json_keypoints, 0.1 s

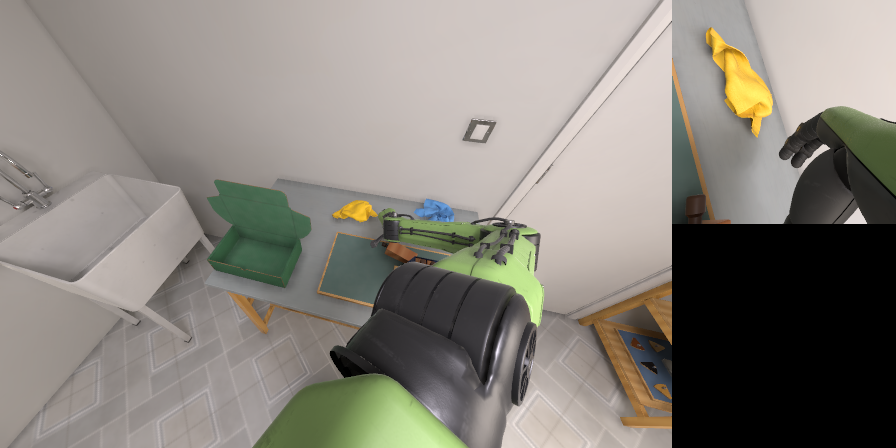R 318 -636 120, -17 -46 -87, 84 -53 12, 78, tips 15 0 124, 24 93 126, 7 93 126, -10 40 66. Base. Head -49 49. Camera 101 -59 800, 44 -50 -75, -75 -66 0
{"arm": {"points": [338.1, -580.2, 224.1, 276.5, -609.6, 113.9, 359.1, -661.4, 125.3], "thumb": [14.9, 0.2, 124.2], "index": [23.7, 93.2, 125.6], "middle": [6.8, 93.4, 125.6], "ring": [-9.9, 40.2, 65.8]}, "base": [0.0, 0.0, 0.000], "head": [-0.850, 0.850]}

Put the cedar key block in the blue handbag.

{"arm": {"points": [338.9, -592.0, 223.0, 271.0, -614.2, 114.7, 344.2, -678.6, 126.6], "thumb": [14.9, 0.6, 124.2], "index": [23.6, 93.4, 125.5], "middle": [6.8, 93.6, 125.6], "ring": [-9.9, 40.2, 65.9]}}
